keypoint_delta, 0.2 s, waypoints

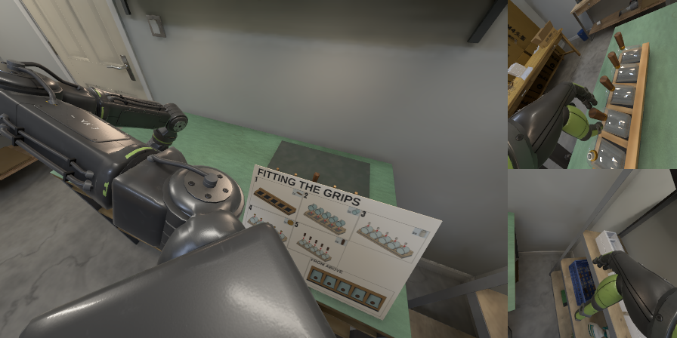R 521 111 -58, 0 100 0, 91 0 41, 96, tips 15 -12 123, 21 106 124, 4 106 125, -13 107 122, -28 104 102. L -342 479 464, -2 100 2, 95 2 31, 36, tips 15 -22 124, 24 -72 125, 7 -72 125, -10 -40 66, -21 -39 59. Base. Head 66 46. Camera 616, 0 72 69, 100 0 0

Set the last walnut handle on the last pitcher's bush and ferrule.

R500500500 L501472501505500501497500498t499500500i500500500m500500500r500500500l500500500 B500500500 E499500
